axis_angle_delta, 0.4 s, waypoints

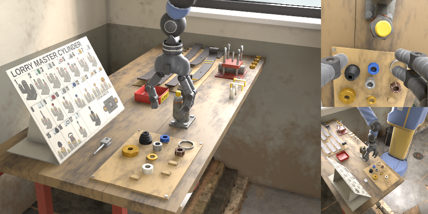R 767 -61 105, -1 -2 -100, -95 31 0, 74, tips 0 -55 177, 15 42 178, -15 41 178. Base. Camera 775 1106 629, 2 -91 -41, -100 -3 2

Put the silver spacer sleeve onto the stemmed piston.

position: 1.6 3.9 -1.6; rotation: 0.18 -0.56 0.81 0.9; gripper: 4.6; thumb: 0.0 1.8 0.0; index: 0.0 -1.2 0.0; middle: 0.0 -1.2 0.0
base: 0.0 0.0 0.0
